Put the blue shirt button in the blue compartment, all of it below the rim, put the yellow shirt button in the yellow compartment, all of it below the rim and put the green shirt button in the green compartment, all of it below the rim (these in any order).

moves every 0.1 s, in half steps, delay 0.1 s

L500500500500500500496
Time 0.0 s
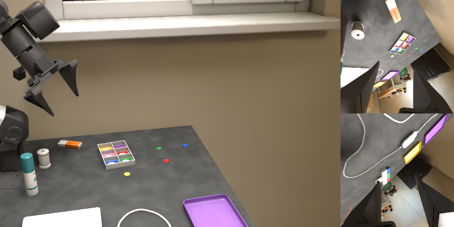C524 R486599309561568540500449586075 L433591470562578497557457569075

L514502503497494501500
L536506505492484503493
L565512510487474506500
L584518511485466507492
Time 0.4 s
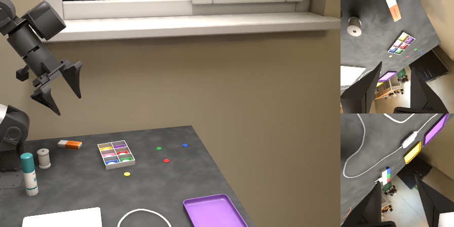C524 R486599309561568540500449586075 L437591471561579499553459574064

L598522514482458508500
L603526516479456509492
L609534518477454510500
L611538519477454510492
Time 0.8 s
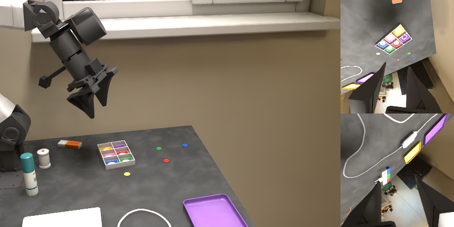C524 R486599309561568540500449586075 L455596474556582506532472590048

L606544519479452511500
L599550521480450512492
L591560520480450512500
L586568522479452511495
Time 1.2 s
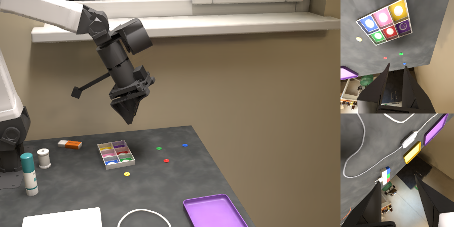C524 R486599309561568540500449586075 L475604477548587510503487599032

L572570519481456510500
L555566513484462509500
L533552508489470506500
L519536505492480503500
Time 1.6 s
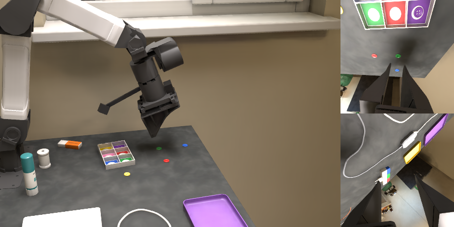C524 R486599309561568540500449586075 L488617480541591512477498597027

L509520504495490502500
hold
hold
L502502501500498500500
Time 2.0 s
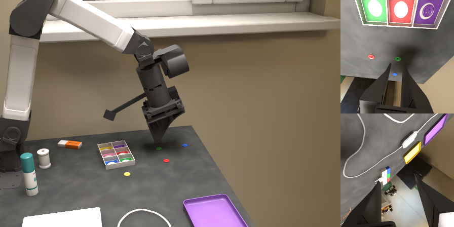C524 R486599309561568540500449586075 L489620480538592511471500596027

hold
L502500501
L506504502500496496500
L512514507500490489500
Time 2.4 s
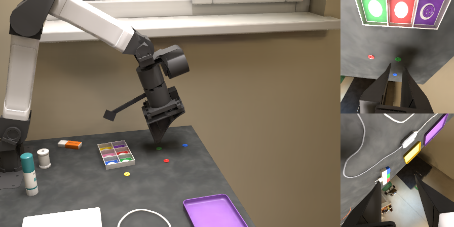C524 R486599309561568540500449586075 L489621480538592512471500596027

L514522508499486485500
L514522508499486485500
L510520506500490489500
L505520504
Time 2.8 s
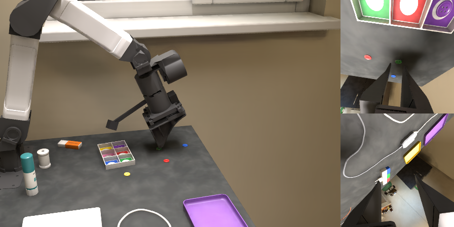C524 R486599309561568540500449586075 L491624481544589514465503594027

L502518501
L500514500500498500493
L501510503
L499510502
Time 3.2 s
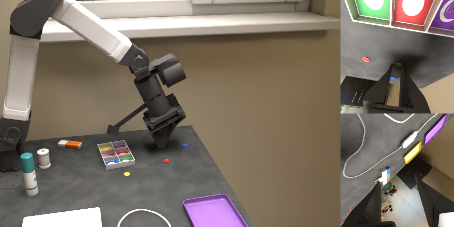C524 R486599309561568540500449586075 L492627481546588514463504593021

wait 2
L501510503500498500492
hold
L499510502500498500497
hold
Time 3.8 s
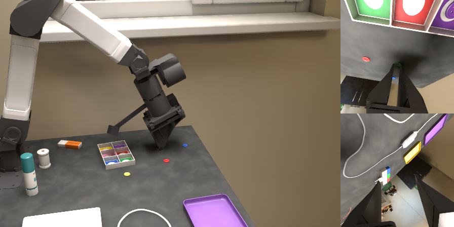C524 R486599309561568540500449586075 L492627481546587514463504593014

hold
L497488501
L496468500
L491450496501498503500
L483446487
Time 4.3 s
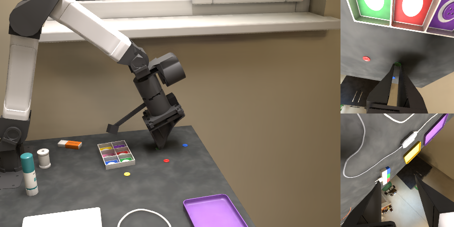C524 R486599309561568540500449586075 L492626481546588514463504593014

L463454473499496502500
L444466457499494502500
L429482445499494504500
L425494439499494504500
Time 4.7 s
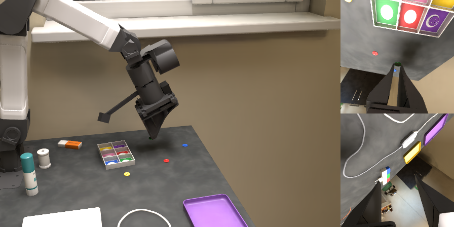C524 R486599309561568540500449586075 L486616476545588515462504592014

L432506444499494504500
L444516455
L462518470501496503500
L480514484
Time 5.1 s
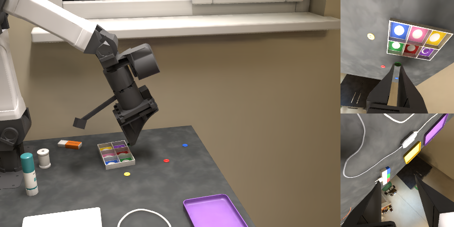C524 R486599309561568540500449586075 L473617466542589515459504591014

L494508493
hold
hold
hold
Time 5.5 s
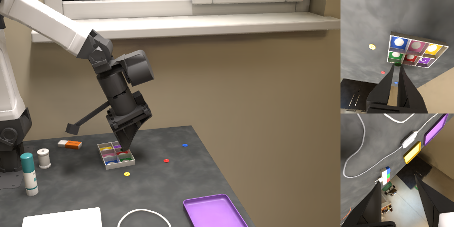C524 R486599309561568540500449586075 L470619464541590516458503591014

L505514498497498497500
L505528493494500498500
L505534493
L504532495
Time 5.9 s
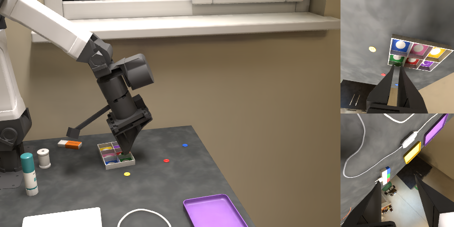C524 R486599309561568540500449586075 L471622463541590514458505591014

L503524499
L501518498
L501512498
L502508501498498499505
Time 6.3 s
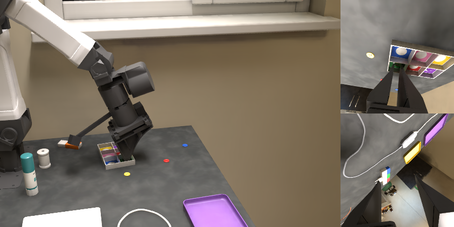C524 R486599309561568540500449586075 L471626463542590514458505591014

L503504499
hold
hold
L503484499
L504468500
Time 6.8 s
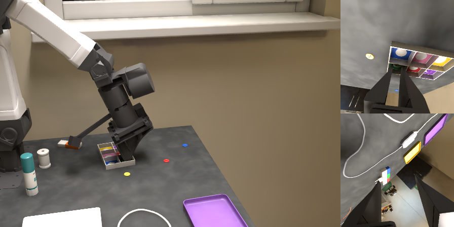C524 R486599309561568540500449586075 L471626463541590514458505591019

L515456506499500497500
L530456516499500497503
L554460532501502498500
L573470543501504496505
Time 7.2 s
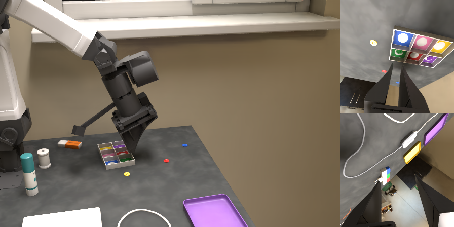C524 R486599309561568540500449586075 L474620464543589514458506590019

L589480553501504496500
L596490556501504496500
L598500557501504496500
L594510555501506498500
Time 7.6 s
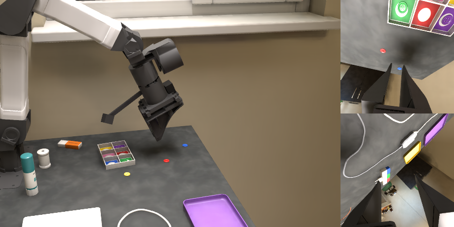C524 R486599309561568540500449586075 L492615475546587514460506591024

L585516547501506498500
L569518539501504498503
L544518525
L525516514
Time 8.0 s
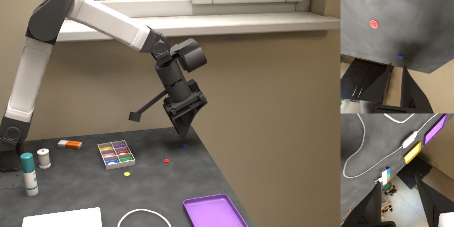C524 R486599309561568540500449586075 L507618483548586514462506592027

L510510506
hold
hold
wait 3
L504514506501502498500
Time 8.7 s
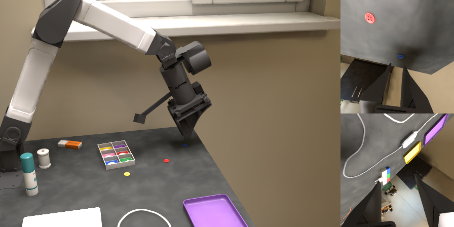C524 R486599309561568540500449586075 L509619485548587514462506592027

L506526511503502499500
L505532510
L502530505
L501526503
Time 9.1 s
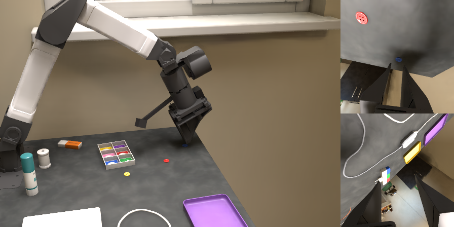C524 R486599309561568540500449586075 L509624486548586515463505593027

L502520501500500500493
L502512501
L502508501
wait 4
L502506501500502500492
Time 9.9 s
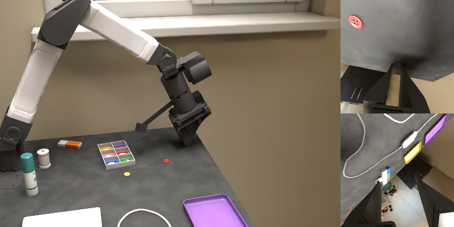C524 R486599309561568540500449586075 L509626486548586514463505593020

hold
hold
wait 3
L503484499
L501464496
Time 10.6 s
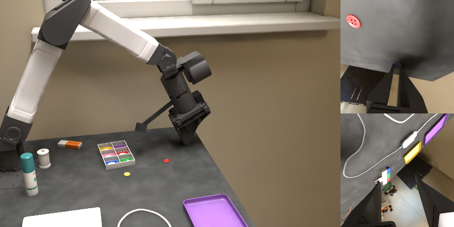C524 R486599309561568540500449586075 L509626487548586515463505593014

L488450491500500500500
L470450484
L444458472499498502500
L423470460499498504500
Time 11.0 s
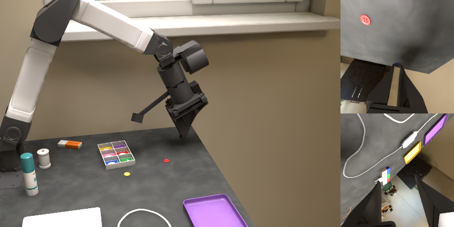C524 R486599309561568540500449586075 L507619485548586515463505593014

L405480453498496506500
L397486450498496506500
L396492447498496506500
L397494445499496504500
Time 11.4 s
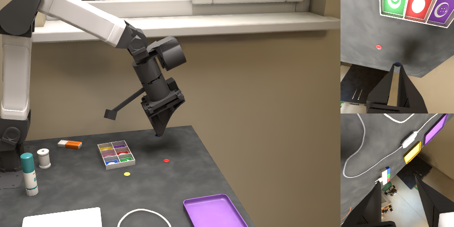C524 R486599309561568540500449586075 L491614477545588514462505592014

L397502444499496504500
L401510445498496506500
L413518454500496506500
L428520464500496504500
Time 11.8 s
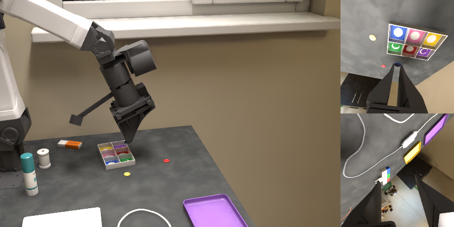C524 R486599309561568540500449586075 L472614466542590514460505591014

L453518478
L475514488
L489508496
hold
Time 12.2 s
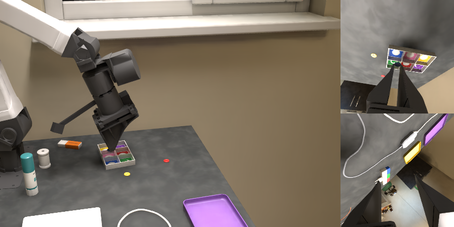C524 R486599309561568540500449586075 L462618461540591514458504591014

hold
hold
L504514495498498499500
L506528490496498499500
L506536490
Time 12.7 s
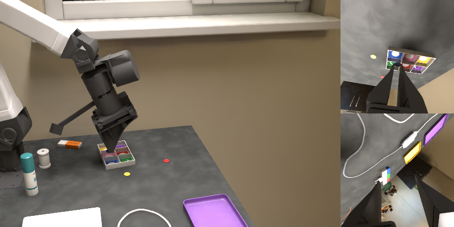C524 R486599309561568540500449586075 L462619460540591514458504591014

L505534493
L503528497
L503522499
L502514501
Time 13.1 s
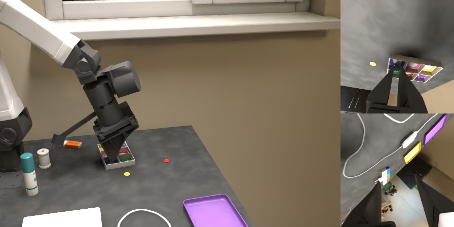C524 R486599309561568540500449586075 L462625459540591513458506591014

L500508500498500499505
hold
hold
hold
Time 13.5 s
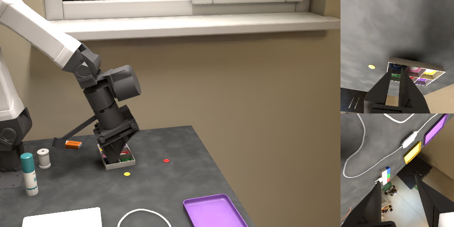C524 R486599309561568540500449586075 L462626459540591513458506590019

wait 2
L501486498
L503470499
L504462495500504500500
L508464490501510498503
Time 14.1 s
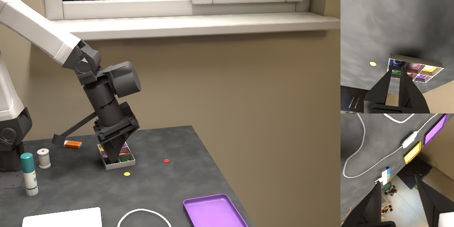C524 R486599309561568540500449586075 L463623459541591513458506590019

L516470480501518498500
L527476470501528498500
L536484462500534500500
L538494461500536500504
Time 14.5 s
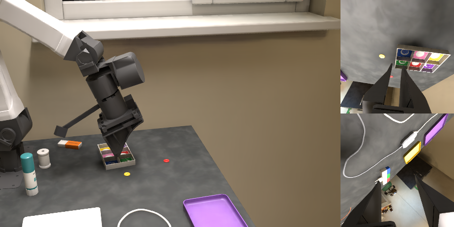C524 R486599309561568540500449586075 L467618455543590508470506595022

L534504466500532500500
L528508472500526500500
L518510481500518500500
L511508489500512500500
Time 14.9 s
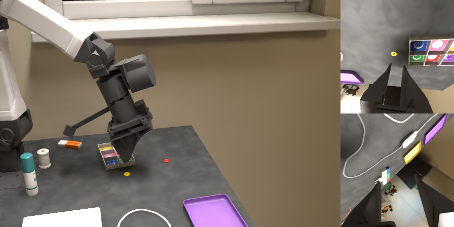C524 R486599309561568540500449586075 L473619449544590500488506599026

L507504494
L505502498499504497500
hold
hold
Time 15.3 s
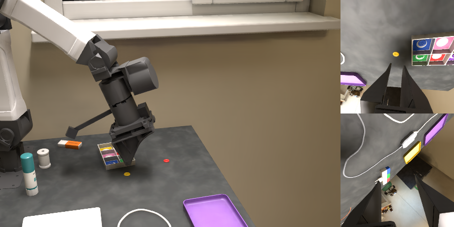C524 R486599309561568540500449586075 L474620449544590498491506599026

L500512494
L500526489
L499532491
L502530494
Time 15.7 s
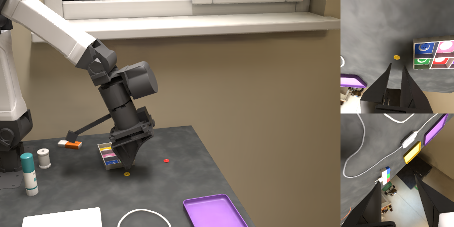C524 R486599309561568540500449586075 L473623448544590498492506599026

L501526498
L503520499500498500494
L500512500
L502508501
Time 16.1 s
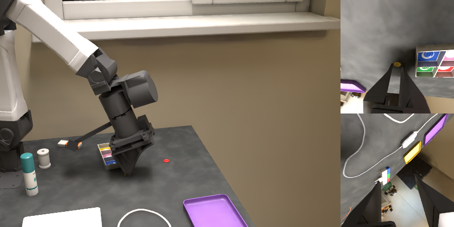C524 R486599309561568540500449586075 L473627447544590498492506599020

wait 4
L502506501501500498492
hold
L501506496498500499500
hold
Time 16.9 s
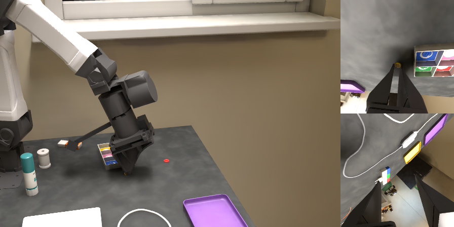C524 R486599309561568540500449586075 L473627448545589499492505600014

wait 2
L502482494
L501462496
L496446505498496499500
L487448518498490499500
L470456544499482502500
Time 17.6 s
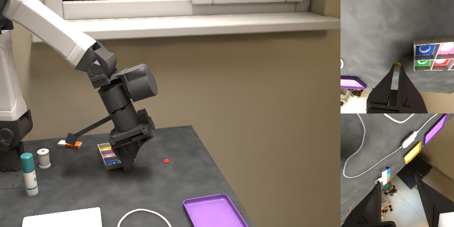C524 R486599309561568540500449586075 L473622448545589499491505599014

L454466570499474504500
L440480590499468504500
L435496597499466502500
L440510590499468502500
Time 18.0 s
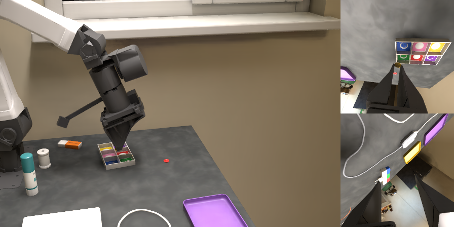C524 R486599309561568540500449586075 L467615457543590504479505598014

L453518572497474501500
L469520546497482501500
L484518526500488500500
hold
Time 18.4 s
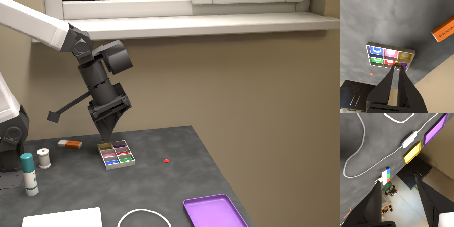C524 R486599309561568540500449586075 L456617474540591512460506591014

hold
hold
L505514510
L505528519504500500500
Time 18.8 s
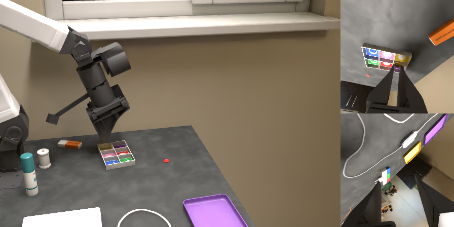C524 R486599309561568540500449586075 L455619475540591513458505591014

L506536517
L503534510
L502526505
L500518504
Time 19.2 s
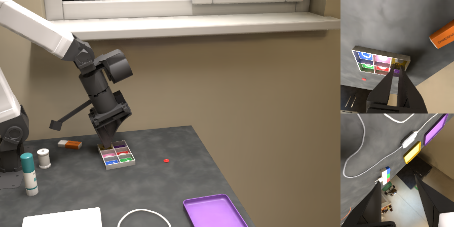C524 R486599309561568540500449586075 L456624478540591515458504591014

L501512503
L499506502500500500506
hold
hold
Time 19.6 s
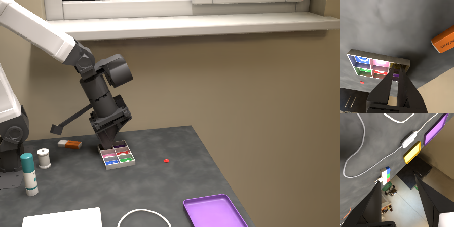C524 R486599309561568540500449586075 L456626478540591515458504591014

L500504500
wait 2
L500486500
L498470499
L499448497
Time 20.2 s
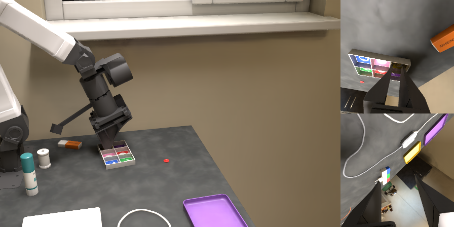C524 R486599309561568540500449586075 L456625478540591515458504591020

L499434497500500500518
L496416499
L489404496500500500526
L479406494
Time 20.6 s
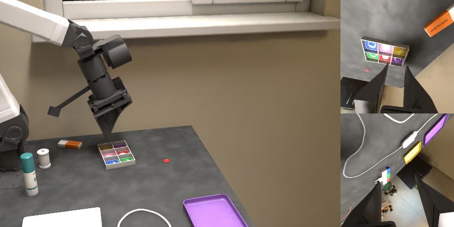C524 R486599309561568540500449586075 L456612478540590515458504591049

L471422491501500503519
L471448491
L477476493
hold
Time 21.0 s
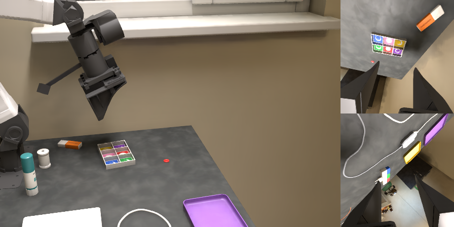C524 R486599309561568540500449586075 L452600476540591515458503591075

L494498500
hold
L497500501500500500500
hold
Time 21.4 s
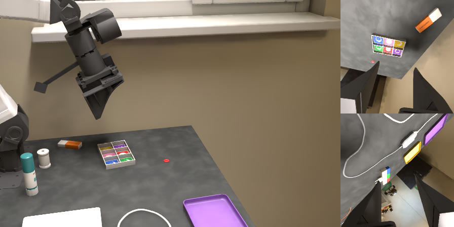C524 R486599309561568540500449586075 L451599476540591515458504591075

hold
hold
hold
hold
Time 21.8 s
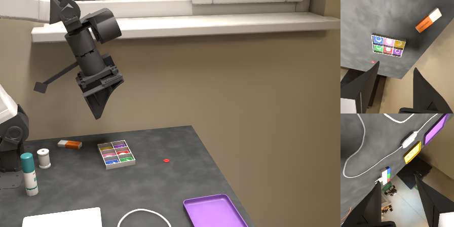C524 R486599309561568540500449586075 L451599476540591515458504591075

hold
hold
hold
hold
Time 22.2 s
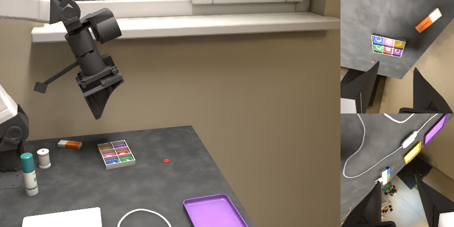C524 R486599309561568540500449586075 L451599476540591515458504591075

done
